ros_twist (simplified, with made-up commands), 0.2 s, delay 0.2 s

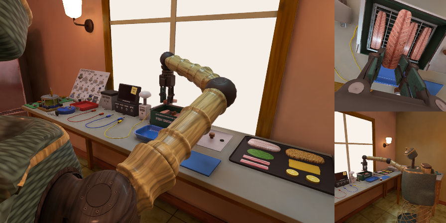R 893 -238 1040, 0 0 -100, -46 -89 0, 35. Camera -241 -377 1335, 95 11 -31, 13 -99 3

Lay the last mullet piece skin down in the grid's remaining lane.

twist: {linear: {x: 0.000, y: 0.001, z: 0.000}, angular: {x: 0.00, y: 0.00, z: 0.00}}
gripper: {position: 0.034}
